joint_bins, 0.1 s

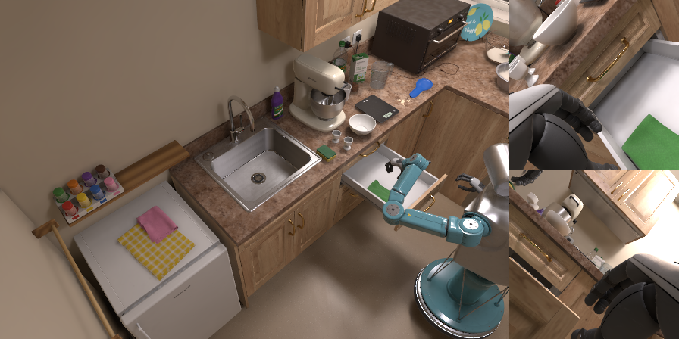R joints -12 68 -56 137 -93 -78 115, 350 -261 736, 81 0 -59, 59 0 81, 32, tips 15 23 125, 21 70 125, 4 70 125. L joints 95 27 -67 111 50 -96 64, 576 72 886, 0 0 -100, -99 13 0, 42, tips 15 -18 125, 21 -75 125, 4 -75 125. Torso joints 139. Base. Camera 24 1374 2399, 54 -38 -75, -64 -77 -6

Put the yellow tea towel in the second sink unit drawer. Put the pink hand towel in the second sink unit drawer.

125 126 133 127 130 132 128 83 128 128 128 128 128 128 128 128 128 121 126 133 125 124 127 123 112 128 128 128 128 128 128 128 128 128 136 128 128 128
